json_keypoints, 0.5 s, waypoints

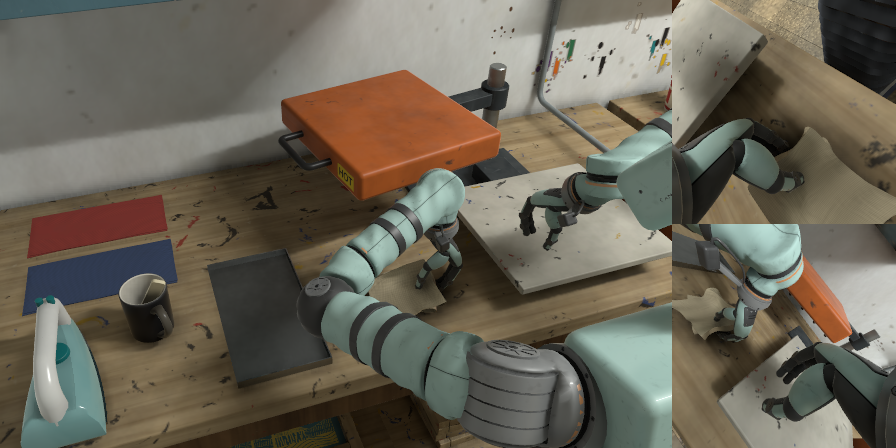R 417 -31 153, 0 -1 -100, 98 17 0, 32, tips 13 17 105, 18 61 105, 3 62 105. L 487 132 25, 0 52 -85, 0 85 52, 20, tips 13 -21 105, 18 -53 106, 3 -54 105. Camera -271 556 832, 75 -24 -61, -32 -95 -1
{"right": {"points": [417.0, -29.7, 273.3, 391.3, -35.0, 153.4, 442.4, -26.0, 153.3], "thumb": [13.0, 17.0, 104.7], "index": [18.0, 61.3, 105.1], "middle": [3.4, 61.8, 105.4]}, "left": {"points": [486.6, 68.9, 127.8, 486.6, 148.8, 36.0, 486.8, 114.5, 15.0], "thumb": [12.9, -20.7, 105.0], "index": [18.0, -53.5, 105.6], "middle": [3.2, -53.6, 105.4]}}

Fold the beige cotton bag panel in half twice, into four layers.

{"right": {"points": [417.0, -29.6, 273.3, 391.5, -35.0, 153.3, 442.3, -26.1, 153.2], "thumb": [13.1, 17.0, 104.8], "index": [17.9, 61.2, 105.3], "middle": [3.4, 61.0, 105.4]}, "left": {"points": [486.9, 76.6, 127.0, 487.0, 141.1, 25.3, 487.1, 123.4, 16.1], "thumb": [13.5, -36.6, 102.0], "index": [17.0, -42.4, 103.6], "middle": [3.2, -44.7, 103.9]}}
